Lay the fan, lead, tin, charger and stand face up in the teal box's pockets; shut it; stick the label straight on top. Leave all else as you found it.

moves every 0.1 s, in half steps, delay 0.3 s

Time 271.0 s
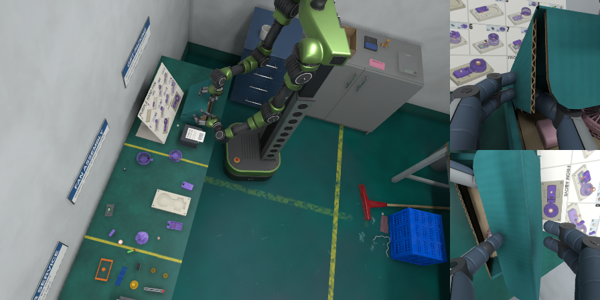C563 R526922550448584512418446518051t500464646i512532647m488532647e608874601 L515939528412512547547500588000t500498641i512482646m488482645e619876502

Ri500495500m500495500
Ri500497501m500497501
Ri500497501m500497501
Ri500496501m500496501
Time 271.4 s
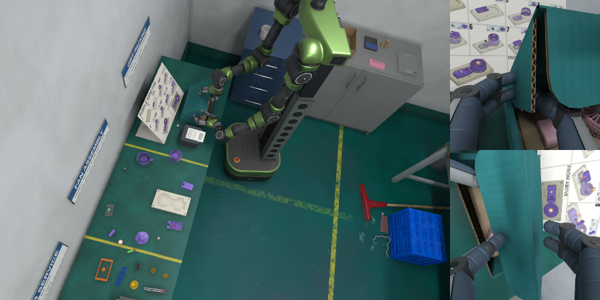C563 R526922550448584512418446518047t500466646i512531647m488531647e608874601 L515939528412512547547500588000t500498641i512482646m488482645e619876502

Ri500495500m500495500
Ri500495500m500495500
Ri500494499m500494499
Ri500494499m500494499
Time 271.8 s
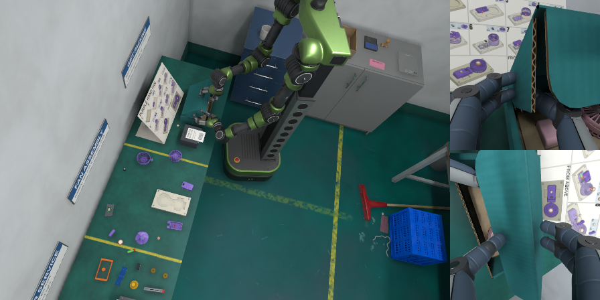C563 R526922550447584512418446518042t500466646i512526648m488526648e608874601 L515939528412512547547500588000t500498641i512482646m488482645e619876502

Ri500495499m500495499
Ri500495500m500495500 Lt500481486i500517495
hold
Rt500502500
hold
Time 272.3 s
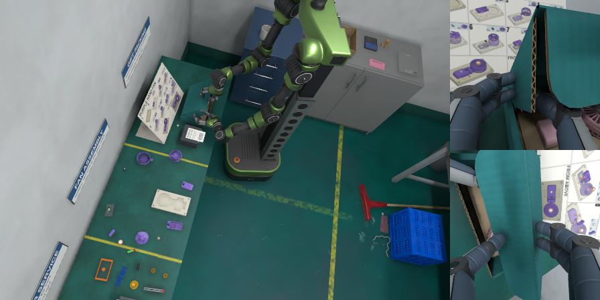C563 R526921550447584512418446518037t500466646i512520648m488520648e608874601 L515939528412512547547500588000t500498641i512482647m488482645e619876502

hold
R501502502500500503500 Lt500490494i500509498m500505499
L508500501t500501500i500501500m500501500
L533502496t500501500i500499500m500499500
R501502502500500503500 L559504487t500502500i500497500m500497500
L589502469497502497500t500502499
R501502502 L601492452494504492500
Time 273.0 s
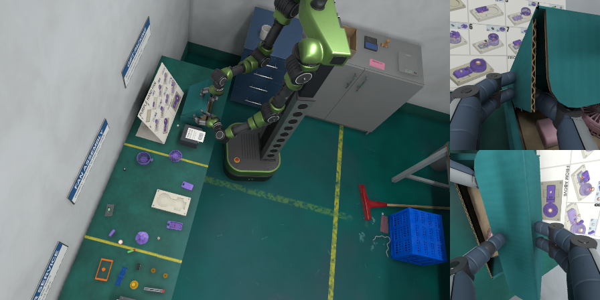C563 R526922550447584512418445518037t500466646i512519648m488520648e608874601 L516939528412512547547500588003t500500642i512480647m488480646e620876502

R506506500501500504500 L575482440487508482500i500501500m500501500
R510512499501500510500 L536474431482510473500t500508502i500503500m500503500
R517522499504500517500 L497468424478512464500t500512503i500505499m500504500
R522530498505500525500 L473464421475512461500t500512503m500505500
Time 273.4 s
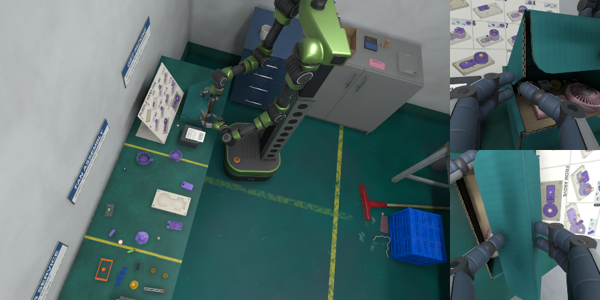C563 R526922550446583512419445518037t500466646i512519648m488520648e609874601 L529939522414517548549501587006t500502641i512479647m488478646e632877506

R526538497507500530500 L463462422475512461500t500508503i500503500
R527542495507500533500 L461462428476510465500
R526544497506500535500 L464464436480508470500t500503501m500501501
R524544498504498533500 L469468448484508474500
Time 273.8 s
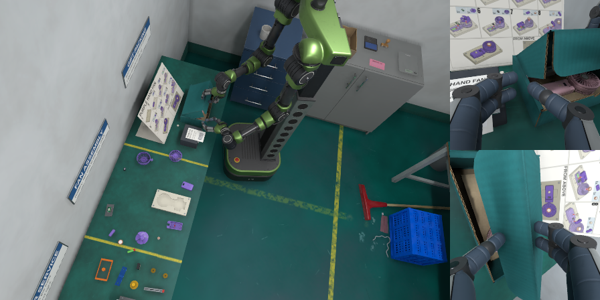C563 R528925550439578514424438517037t500465646i512519648m488520648e612875603 L529935512421536551554501584014t500513644i512483646m488483646e632877506

R519536497503498526500 L478478464489504483500
R513528500504498520500
hold
R504508502501500507500 L502498499499500498500
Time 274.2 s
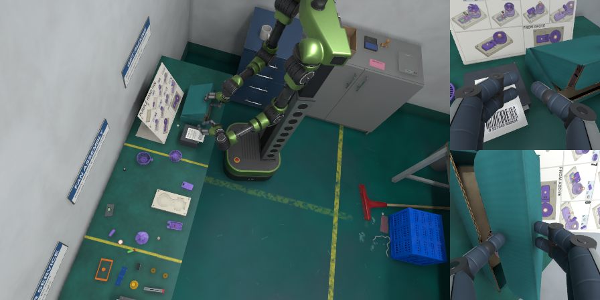C563 R532932549426565516437424514037t500465646i512519648m488520648e619876608 L523930501432554549559500581016t500517646i512484647m488484647e622876501

R501504502
L501498502
hold
hold
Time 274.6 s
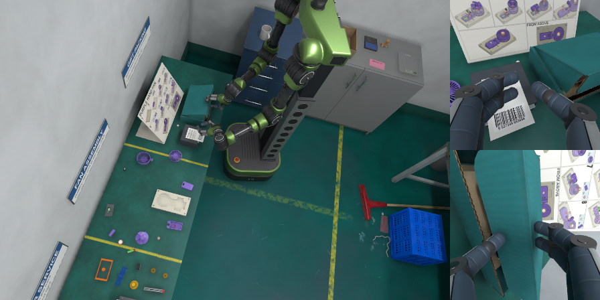C563 R533934549422561517441421513037t500466646i512519648m488520648e620876609 L522930500433556549559500581016t500517646i512484647m488484647e622876501

L501498502
hold
hold
L501500504
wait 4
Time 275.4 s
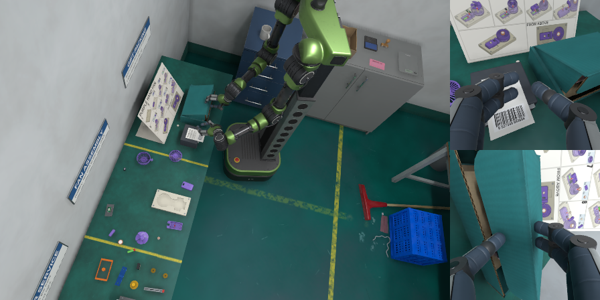C563 R533934549422561517441421513037t500465646i512519648m488520648e620876609 L522930500433556549559500581016t500517646i512484647m488484647e622876501

R501508502501500507500
R506516500502500512500
R508524501503500519500
R508526501503500516500
R508522501500500500500
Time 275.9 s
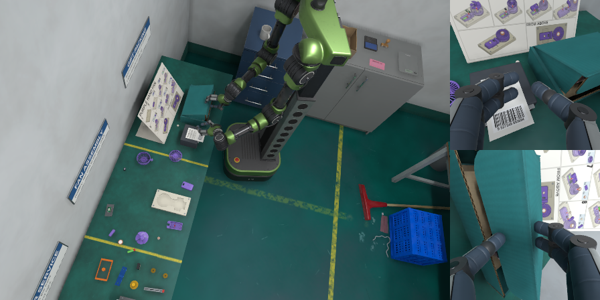C563 R533934549422560517441420513037t500465646i512519648m488520648e620876609 L522930501433556549559500581016t500517646i512484647m488484647e622876501

R507514499495500478500
R506508500492500462500
R507508499490500454500
R510514499490500451500
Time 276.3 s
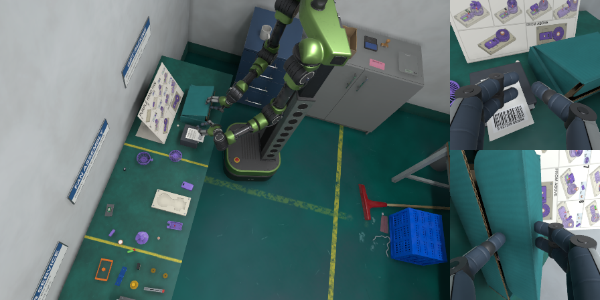C563 R535938549419556517446417512037t500465646i512519648m488520648e621876609 L522930501433556549559500581016t500517646i512484647m488484647e622876501

R510520499490500451500
R513530500493500464500
R512536498
R510540499
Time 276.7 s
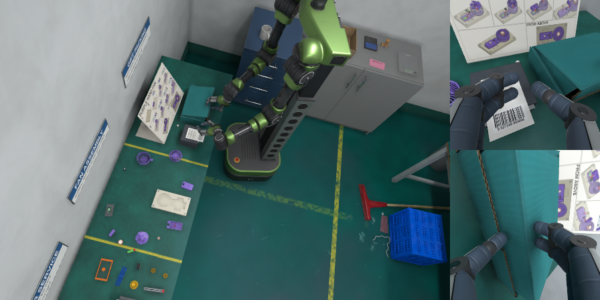C563 R536940548434574514428433516034t500468646i512519648m488520648e617876606 L522930501433556549559500581016t500517646i512484647m488484647e622876501

R508538501
R506530500
R504524502
R503516500
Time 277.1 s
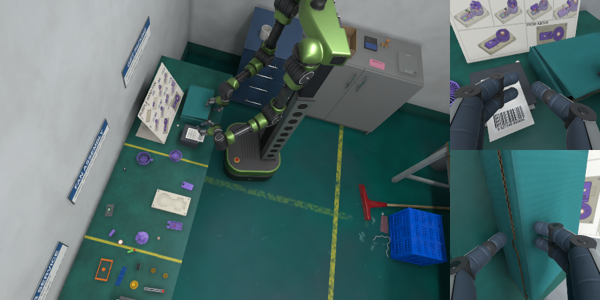C563 R538946548444582513420442518034t500468646i512519648m488519648e615876605 L522930501433556549559500581016t500517646i512484647m488484647e622876501

hold
hold
hold
R502472506
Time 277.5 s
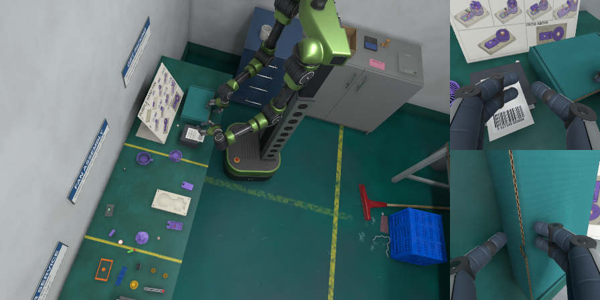C563 R538949548444582513420442518034t500468646i512519648m488519648e615876604 L522930501433556549559500581016t500517646i512484647m488484647e622876501

R502444514500496500500i500499500m500499500
R498420544500492506500t500498500i500505500m500505500
R494416580499486511500t500497500i500512499m500512499
R490434616499482514500t500499500i500510499m500510499
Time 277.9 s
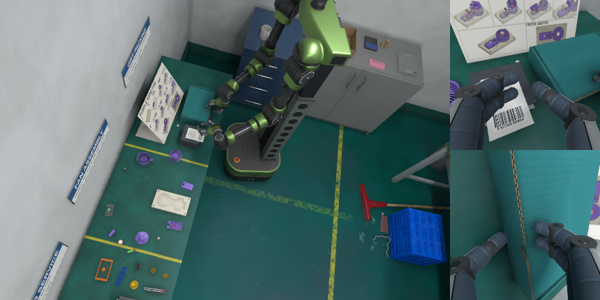C563 R538948548444582513420442517033t500468646i512518648m488518648e616876605 L522930501433556549559500581016t500517646i512484647m488484647e622876501

R481454639499482517500t500503500i500505499m500505499
R473472648501482517500t500505500
R464484650503484519500
R460490648503486519500
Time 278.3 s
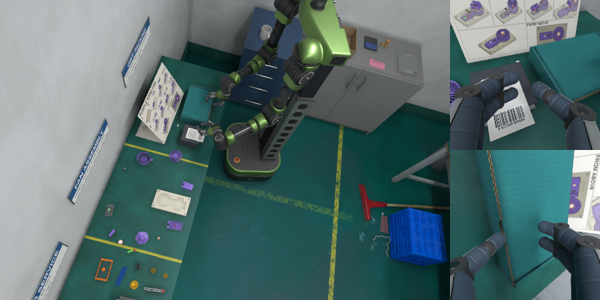C563 R537937560439579508422439512044t500466646i512528647m488528647e625877615 L522930500433556549559500581016t500517646i512484647m488484647e622876501

R457492648504488520500
R456492644503488519500
R455492639504488517500 L503498500
R456492628504490515500
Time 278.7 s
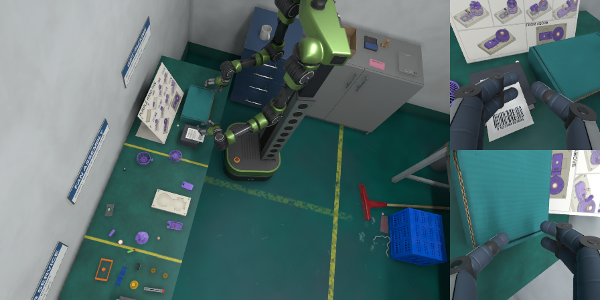C563 R532934580433574502426433506040t500470646i512528647m488528647e633876619 L522930501433556549559500581016t500517646i512484647m488484647e622876501

R459494613504492515500
R472496578
R485498544
hold
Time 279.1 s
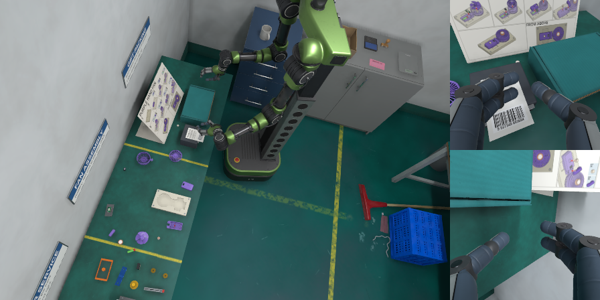C563 R524933602426568498432426500040t500471646i512528647m488528647e639876617 L522930501433556549559500581016t500517646i512484647m488484647e622876501

R500498506501500502500
hold
hold
B499499500
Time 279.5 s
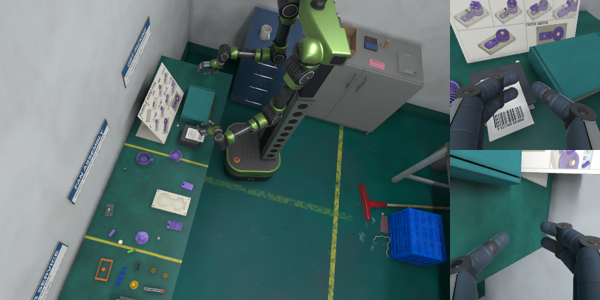C563 R520932611424564497436423498040t500471646i512528647m488528647e638876615 L522930501433556549559500581016t500517646i512484647m488484647e622876501

B494492503
B486480507
B477468511
B474463513
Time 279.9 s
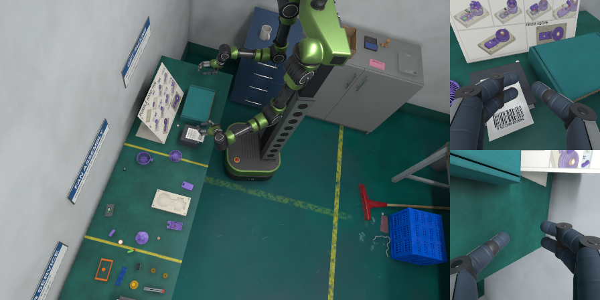C563 R521932612423564498436423497040t500471646i512528647m488528647e639876616 L523930501433556549559500581016t500517646i512484647m488484647e623876502

B476467512
B484478508
hold
R490502485
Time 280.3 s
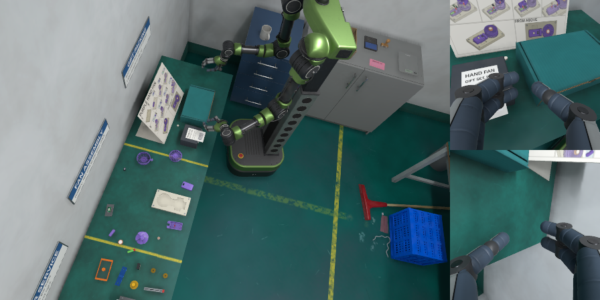C563 R529932623423564495436423496040t500471646i512528647m488528647e647876630 L535929512431556546556501583016t500517646i512484647m488484647e634876515

hold
hold
hold
hold
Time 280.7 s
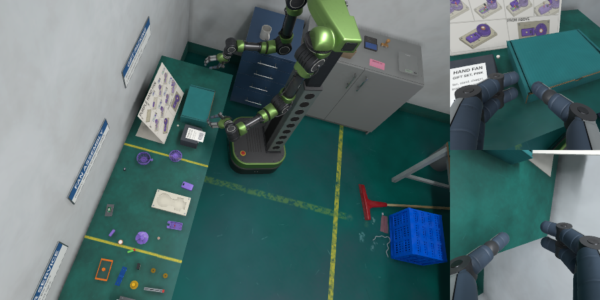C563 R529932623424564494436423495040t500471646i512528647m488528647e647876632 L536930512431556546555500583016t500517646i512484647m488484647e635876517

hold
hold
hold
hold
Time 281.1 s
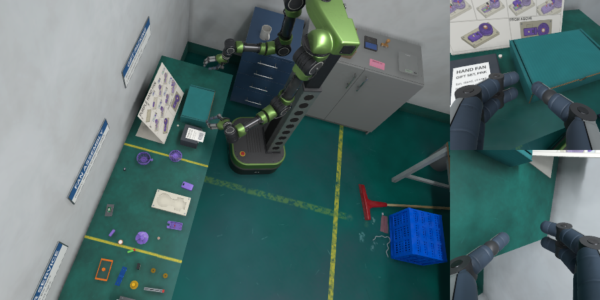C563 R530932624423564494436423495040t500471646i512528647m488528647e647876632 L536930513431556546555500583016t500517646i512484647m488484647e636876517

hold
hold
hold
hold
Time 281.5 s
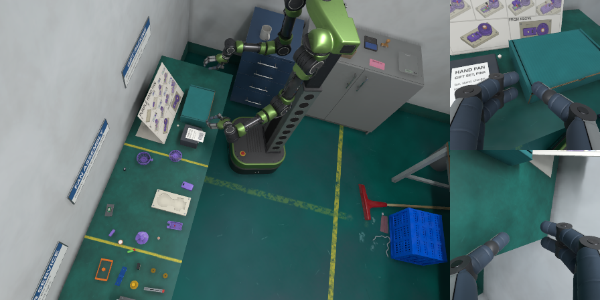C563 R529932623424564494436423495040t500471646i512528647m488528647e647876632 L536930512431556546555500583016t500517646i512484647m488484647e635876517

L502502496493504504500
L500508487484508509500
L499514480473512515500
L499516474467516517500
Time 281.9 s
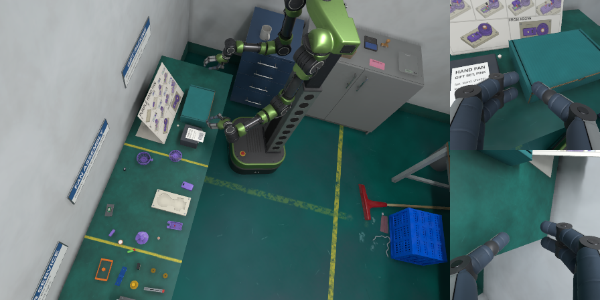C563 R530932624423564494436423495040t500471646i512528647m488528647e647876632 L536930513431556546555500583016t500517646i512484647m488484647e636876517

L501516473461518519500
L502518472460518521500
L504518471460520521500
L503520469460520521500
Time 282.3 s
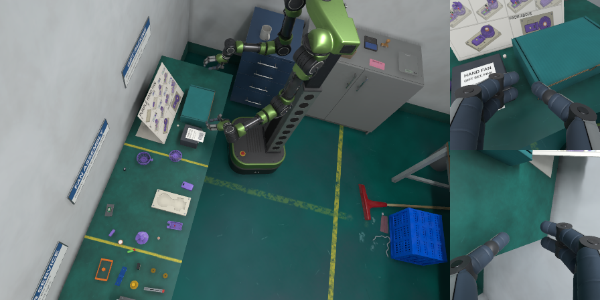C563 R530932623424564494436423495040t500471646i512528647m488528647e647876632 L536932509430557542561518577016t500517646i512484647m488484647e635876517

L503518469458520522500
L502518472460518523500
L504518473460518523500
L507516474461520522500
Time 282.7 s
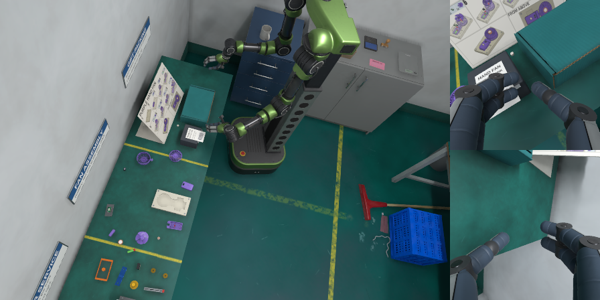C563 R530932624424564494436423495040t500471646i512528647m488528647e647876632 L536935504427557537565541564016t500517646i512484647m488484647e636876517

L505514475461520522500
L505514475460520523500
L505514478460520523500
L506512479461520525500
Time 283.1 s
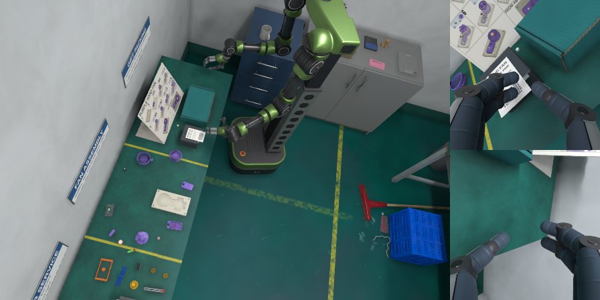C563 R530932624424564494436423495040t500471646i512528647m488528647e647876632 L536938500424556533564561546016t500517646i512484647m488484647e638877518

L506508482462520524500
L506506485462520524500
L505506488462520524500
L506506492462518524500
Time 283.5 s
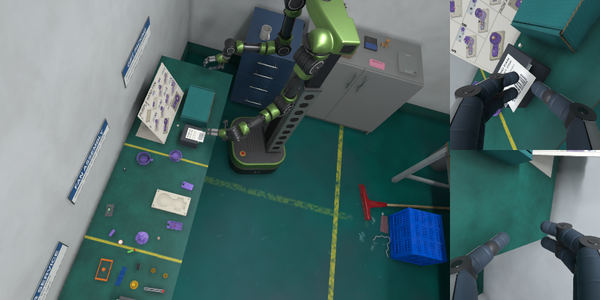C563 R530932624424564494436423495040t500471646i512528647m488528647e647876632 L536940496420552530559577525016t500517646i512484647m488484647e641877520

L505504493464518522500
L503502495468516521500
L502500496473514518500
L503500497477512516500
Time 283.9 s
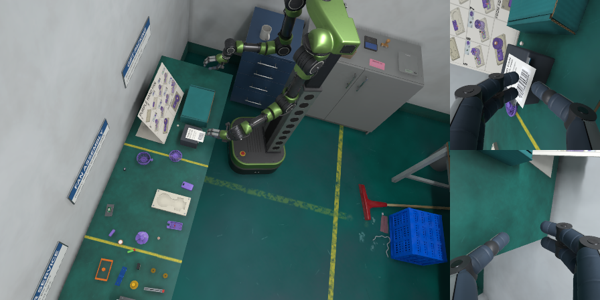C563 R530932624424564494436423495040t500471646i512528647m488528647e647876632 L537941494417548529552585505016t500517646i512484647m488484647e644877522

hold
L503500500491504505500
hold
hold
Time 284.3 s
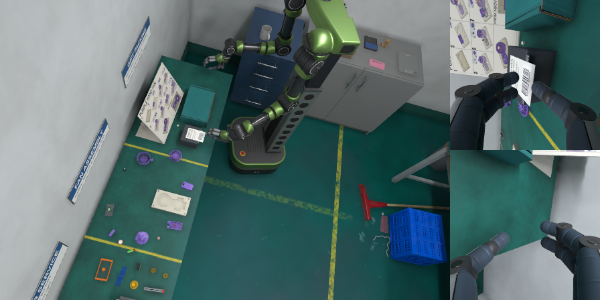C563 R530932624424564494436423495040t500471646i512528647m488528647e647876632 L537941494415544529543590489016t500517646i512484647m488484647e646877524

hold
L492514496499492498500t500499500i500501500m500501500
L481528493499486496500t500495499i500504499m500504499
L467536491499482496500t500499500i500501500m500501500
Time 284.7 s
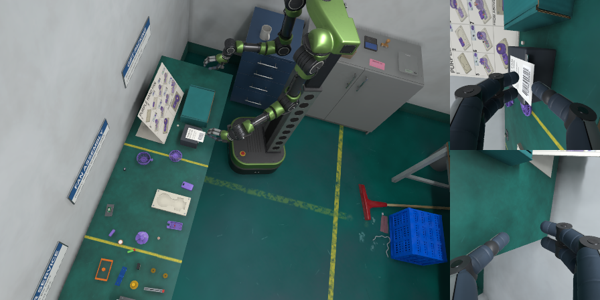C563 R530932624424564494436423495040t500471646i512528647m488528647e647876632 L537941494415544529542590486016t500517646i512484647m488484647e647877524

L461532494499484496500t500499500i500501500m500501500
L460522499
L464512504499494498500
hold
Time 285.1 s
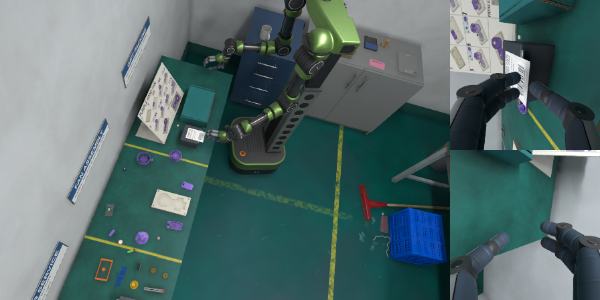C563 R530932624424564494436423495040t500471646i512528647m488528647e647876632 L533946492414546522545589489012t500515645i512486647m488486647e644877522

L488502505
hold
hold
L500498500
